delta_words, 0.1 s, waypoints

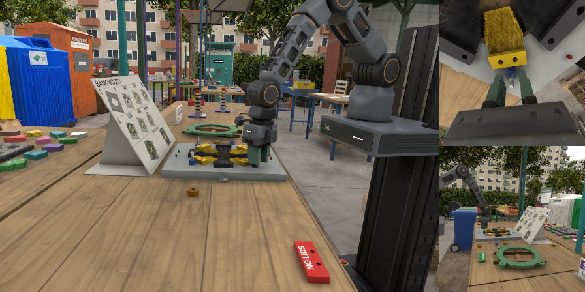R 122 250 800, -1 100 -1, 71 1 70, 27. Base. Camera 302, 1 26 97, 100 -3 0

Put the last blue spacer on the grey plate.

R up 30 away 20 ccw 1 open 9 B499500500
